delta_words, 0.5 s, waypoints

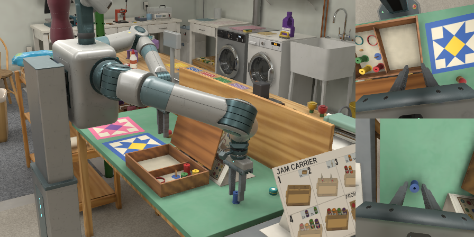R 229 879 1553, 0 100 0, -50 0 87, 47. L -72 770 1949, 0 100 0, -50 0 87, 43. Base. Camera 913, 0 34 94, 100 0 0

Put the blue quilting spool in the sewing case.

R up 3 tipaway 0 close 23 L left 1 down 1 away 2 close 7 B500500500
